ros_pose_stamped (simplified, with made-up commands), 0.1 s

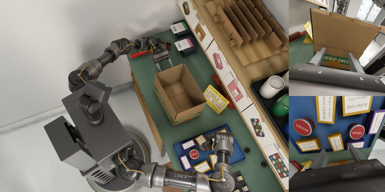R 513 -336 111, 0 21 -98, -100 6 1, 73. L 592 183 138, -18 -95 -24, -98 18 0, 70. Base. Camera 60 -424 1535, 20 35 -91, 84 -55 -3
right_pose: {position: {x: 0.5128, y: -0.3358, z: 0.1105}, orientation: {x: -0.680, y: 0.726, z: 0.074, w: 0.072}}
right_gripper: {position: 0.0729}
left_pose: {position: {x: 0.5918, y: 0.1832, z: 0.1380}, orientation: {x: 0.503, y: -0.605, z: 0.394, w: 0.476}}
left_gripper: {position: 0.0699}
base: {forward: 0.0000, left: 0.0000, turn_left: 0.000}

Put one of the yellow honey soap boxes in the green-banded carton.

right_pose: {position: {x: 0.5172, y: -0.3279, z: 0.0963}, orientation: {x: -0.693, y: 0.713, z: 0.072, w: 0.076}}
left_pose: {position: {x: 0.5917, y: 0.1834, z: 0.1374}, orientation: {x: 0.503, y: -0.604, z: 0.394, w: 0.476}}
